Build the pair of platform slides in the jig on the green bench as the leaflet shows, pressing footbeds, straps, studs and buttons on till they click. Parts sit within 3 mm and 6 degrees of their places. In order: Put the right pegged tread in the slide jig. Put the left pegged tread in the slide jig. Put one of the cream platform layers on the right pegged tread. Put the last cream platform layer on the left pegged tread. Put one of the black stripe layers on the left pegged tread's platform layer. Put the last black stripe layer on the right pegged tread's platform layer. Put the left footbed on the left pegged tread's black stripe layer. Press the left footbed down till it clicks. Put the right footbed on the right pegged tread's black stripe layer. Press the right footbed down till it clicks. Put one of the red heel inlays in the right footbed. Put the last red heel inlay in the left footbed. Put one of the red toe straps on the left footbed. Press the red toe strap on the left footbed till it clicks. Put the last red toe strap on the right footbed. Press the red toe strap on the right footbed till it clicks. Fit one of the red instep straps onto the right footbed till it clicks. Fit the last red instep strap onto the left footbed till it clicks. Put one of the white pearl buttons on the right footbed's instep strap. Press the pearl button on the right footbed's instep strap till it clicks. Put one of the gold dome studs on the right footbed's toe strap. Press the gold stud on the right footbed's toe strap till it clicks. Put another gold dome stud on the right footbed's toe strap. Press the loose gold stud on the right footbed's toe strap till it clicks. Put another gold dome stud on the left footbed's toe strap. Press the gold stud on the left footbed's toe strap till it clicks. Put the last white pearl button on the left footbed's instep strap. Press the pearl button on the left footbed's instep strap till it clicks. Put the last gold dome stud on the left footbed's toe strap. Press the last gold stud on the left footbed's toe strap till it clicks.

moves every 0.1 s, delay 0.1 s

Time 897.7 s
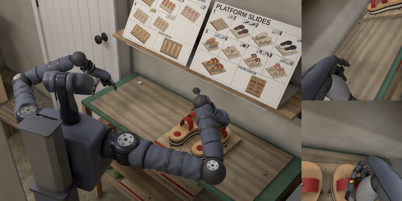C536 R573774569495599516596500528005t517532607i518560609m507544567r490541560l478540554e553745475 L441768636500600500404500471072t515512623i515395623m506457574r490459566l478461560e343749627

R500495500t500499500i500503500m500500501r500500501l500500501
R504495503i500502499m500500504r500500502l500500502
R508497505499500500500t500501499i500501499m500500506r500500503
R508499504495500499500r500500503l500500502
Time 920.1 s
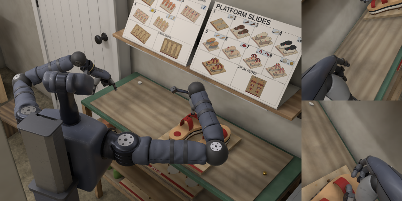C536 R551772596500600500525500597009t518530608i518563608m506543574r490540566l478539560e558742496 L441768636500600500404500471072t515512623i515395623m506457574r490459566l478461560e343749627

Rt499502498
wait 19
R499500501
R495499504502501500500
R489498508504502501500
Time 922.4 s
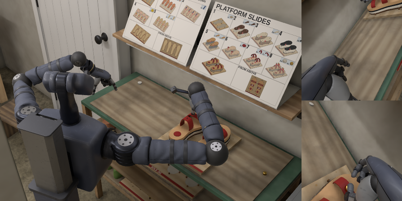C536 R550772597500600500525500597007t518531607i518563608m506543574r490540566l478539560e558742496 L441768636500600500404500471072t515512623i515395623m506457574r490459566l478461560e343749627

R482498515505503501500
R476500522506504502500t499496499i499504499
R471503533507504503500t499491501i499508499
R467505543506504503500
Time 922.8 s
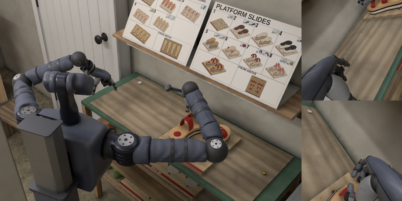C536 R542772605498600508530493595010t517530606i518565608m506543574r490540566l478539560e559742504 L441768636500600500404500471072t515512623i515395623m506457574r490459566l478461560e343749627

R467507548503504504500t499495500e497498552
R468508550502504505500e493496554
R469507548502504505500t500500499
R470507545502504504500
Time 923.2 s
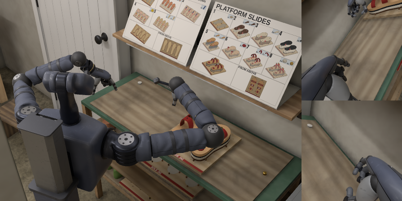C536 R527775626492599513536491593019t516523607i517571607m506543574r490540566l478539560e557741527 L441768636500600500404500471072t515512623i515395623m506457574r490459566l478461560e343749627

R471507545503504504500
R471507545503503504500
R470506546502503505500
R470504547501503505500e474501544
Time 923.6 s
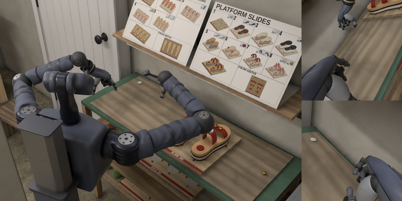C536 R514778646486598516542491590019t517523606i517571607m506543574r490540566l478539560e548743547 L441768636500600500404500471072t515512623i515395623m506457574r490459566l478461560e343749627

R470504547500503505500e470500543
R470503547500503505500e466501542
R469504548500503505500e461502541
R468504550500502505500e454502542
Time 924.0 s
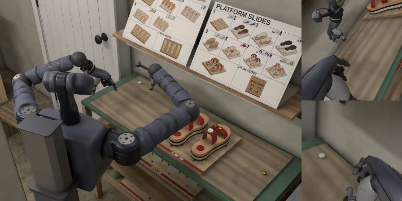C536 R501780667479596517546495589019t517523606i517571607m506543574r490540566l478539560e533744566 L441768636500600500404500471072t515512623i515395623m506457574r490459566l478461560e343749627

R469504551500502505500e448503539
R471505548500503505500
R477508540
R483511530501502502500
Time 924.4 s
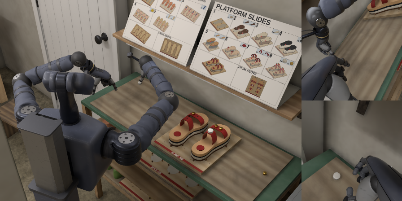C536 R487782688472595516549500587019t517523606i517571607m506543574r490540566l478539560e509745582 L441768636500600500404500471072t515512623i515395623m506457574r490459566l478461560e343749627

R491513518501501502500
R497514509
R501509504
hold
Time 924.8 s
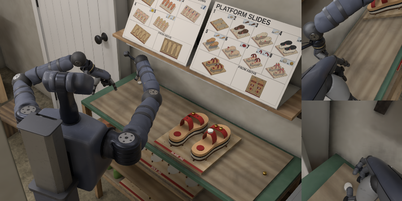C536 R483788695470594517550500587019t517523606i517571607m506543574r490540566l478539560e500747586 L441768636500600500404500471072t515512623i515395623m506457574r490459566l478461560e343749627

hold
hold
hold
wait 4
R499507499500501500500
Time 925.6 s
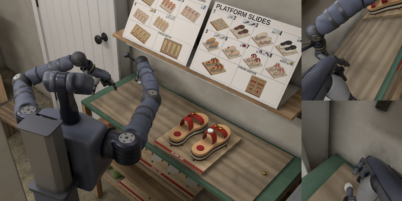C536 R484788695471594517550500587019t517523606i517571607m506543574r490540566l478539560e500747586 L441768636500600500404500471072t515512623i515395623m506457574r490459566l478461560e343749627

R499514498
R499517498
R500515499
R500513499
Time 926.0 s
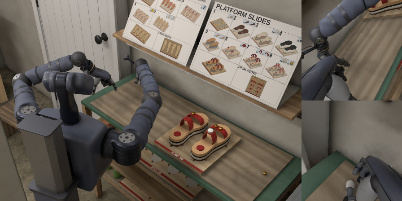C536 R483794694471594517551500586019t517523606i517571607m506543574r490540566l478539560e501751585 L441768636500600500404500471072t515512623i515395623m506457574r490459566l478461560e343749627

R500509499t500504500i500496500
R500506500t500505500i500495500
R500504500
Rt501503500i501495500
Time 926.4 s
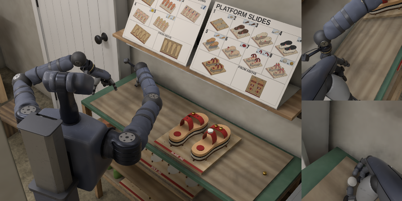C536 R483797694471594517551500586014t517527607i517567607m506543574r490540566l478539560e501752585 L441768636500600500404500471072t515512623i515395623m506457574r490459566l478461560e343749627

Ri501495500
hold
Rt500501500i499500500
Rt500500499i500499499r500500499l501500499
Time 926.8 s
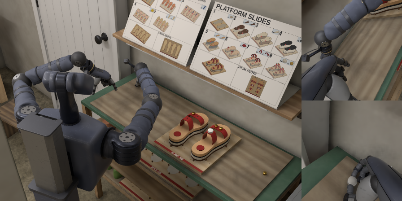C536 R483797694471594517551500586010t518528607i518563608m506543574r490540566l478539560e501752585 L441768636500600500404500471072t515512623i515395623m506457574r490459566l478461560e343749627

Rt500502499i500497499m501500497r500500497l501500497
Rt500501499
Rt500503499i501496499m500500497r500500497
Rt500503499i501496499m500500497r500500497l501500497
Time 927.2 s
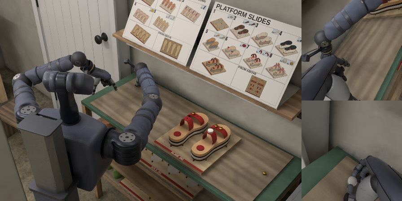C536 R483797694471594517551500586010t518529606i518563608m507543571r490540563l479539557e501752585 L441768636500600500404500471072t515512623i515395623m506457574r490459566l478461560e343749627

Rm500500497
Rm500500497r500500497 L496500501
Ri500495498m500500497r500501498l500501498 L487500502
L475500503
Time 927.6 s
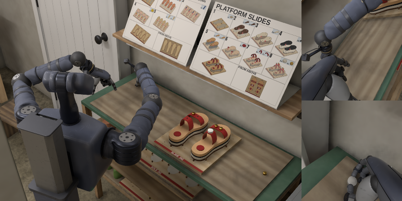C536 R483797694471594517551500586009t518529607i518563608m506543567r490540560l479539554e501752585 L438768637500600500404500471072t515512623i515395623m506457574r490459566l478461560e341749626

L463500505
R501496498i501496499m500501499r500501499l500501499 L456499506
R502489496t500501499i501497499m500501500l500501500 L454500506
R505483490m500501501r500501500l500500501 L461500504
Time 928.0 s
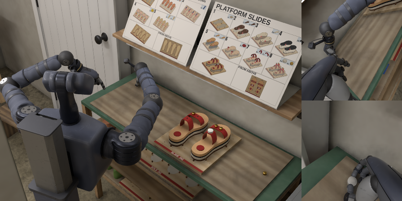C536 R484795694471594517551500586009t518529607i518563608m506544565r490541559l479541553e503752584 L420768639501600500404501471072t515512623i515395623m506457574r490459566l478461560e325750617

R509480479501499500500m500500502r500500501e539490484 L472500503
R516480466e553489475 L484499502
R522482455501498500500e558491468 L494500501
R524482450501497500500t500502499i500496499
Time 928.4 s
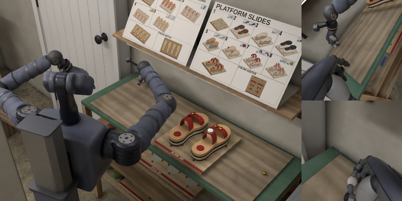C536 R490787680471594519550498587009t518529607i518563608m506544567r490541560l479540554e523748575 L412768640500600500404500471072t515512623i515395623m506457574r490459566l478461560e319750612

R525483446t500503498i500495498
R525482445500498500500t500504498m500500499r500501499l500501499
R526482444501497500500m500500498
R526482445500496500500i501494497r499501498e535493452
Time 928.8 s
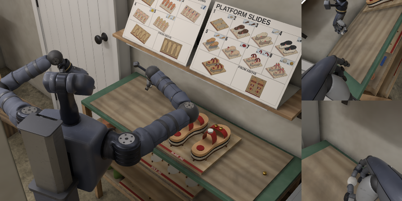C536 R500780657471594520547495588009t518530607i518563608m506544567r490542559l478541553e543746555 L412768640500600500404500471072t515512623i515395623m506457574r490459566l478461560e319750613

R525484447500496500500l500500499e530492451
R524484450500496500500
R524485451499496500500
R525485452498496500500
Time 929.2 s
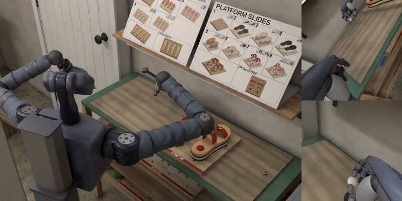C536 R511773634471594519542495590009t518529607i518563608m506544565r490542558l478541553e555744533 L412768640500600500404500471072t515512623i515395623m506457574r490459566l478461560e319750612

R526483452499495501500
R527483450499495501500
R528483448498495501500
R528483447498494500500
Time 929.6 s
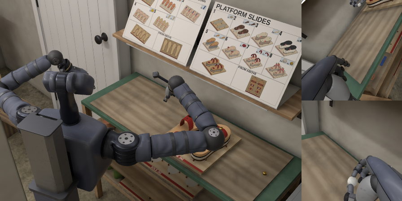C536 R522766612469594516537497593009t518529607i518563608m506544565r490542558l478541552e559743510 L412768640500600500404500471072t515512623i515395623m506457574r490459566l478461560e319750612

R528484447498494500500
R528485448498494501500
R526486451498495501500
R523489458499496500500
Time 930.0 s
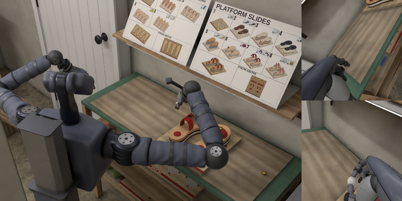C536 R534760590468594511529499596009t518529607i518563608m506544565r490542558l478541552e557743487 L412768640500600500404500471072t515512623i515395623m506457574r490459566l478461560e319750612

R518496467499496500500
R512503477t500503499i501495498m500501499
R507509487
R503510495t500502499i501496498m500500501r500500501l501500501
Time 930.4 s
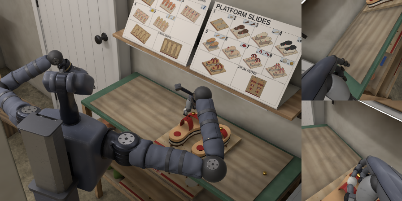C536 R539761579467594509526499597009t517529607i518562608m506545565r490542558l478541552e553744476 L412768640500600500404500471072t515512623i515395623m506457574r490459566l478461560e319750612

R501505499m500499502r500500502
R501501500l501499502
Rm500500502
hold
hold
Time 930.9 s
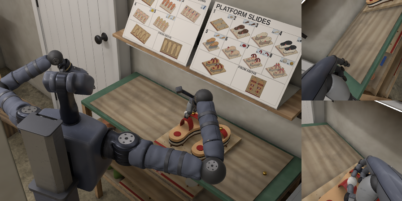C536 R540762579467594509526500597009t517529607i518562608m506544568r490542560l479540554e553744475 L412768640500600500404500471072t515512623i515395623m506457574r490459566l478461560e319750612

hold
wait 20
R500505500500499500500
R501510500
R501511500
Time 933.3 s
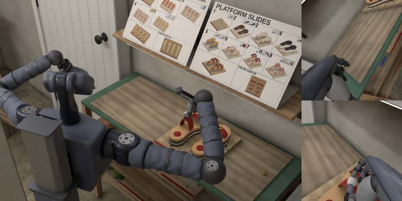C536 R540764579467594509525500597009t517529607i518562608m506544568r490542560l479540554e553744474 L412768640500600500404500471072t515512623i515395623m506457574r490459566l478461560e319750612

R500509500
R500507500
R500505500
R500504500
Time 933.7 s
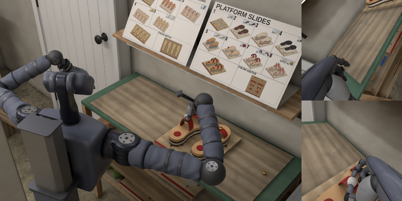C536 R540768579467594509525500597009t517529607i518562608m506544568r490542560l479540554e552744473 L412768640500600500404500471072t515512623i515395623m506457574r490459566l478461560e319750612

R500503500
R500502500
R499502500
hold
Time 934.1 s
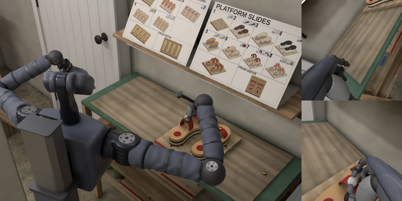C536 R540769579467594509525500597009t517529607i518562608m506544568r490542560l479540554e552744473 L412768640500600500404500471072t515512623i515395623m506457574r490459566l478461560e319750612

hold
R500500500
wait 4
Rt500501499i500498499
R500499500t500501500i500499500
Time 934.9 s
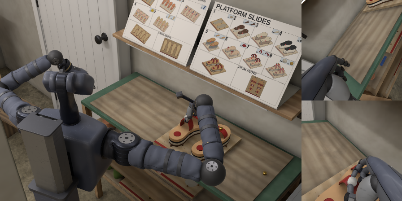C536 R540769579467594509525500597009t517530607i518563608m506544568r490542560l479540554e552744473 L412768640500600500404500471072t515512623i515395623m506457574r490459566l478461560e319750612

Rt500499500i500501500
R500498500t500497501i500503500
R500497500t500496500
R500496501t500498500i500503500m500500502r500500502l500500502
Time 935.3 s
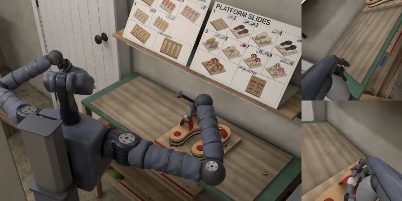C536 R540768579467594509525500597013t517527607i518565608m506544568r490542560l479540554e552744473 L412768640500600500404500471072t515512623i515395623m506457574r490459566l478461560e319750612

R500497506t500500499m500499504l500500503
R500498512500500499500m500499505
R500499511498500494500m500500504r500500502
R500500507497500488500r500500502l500500502
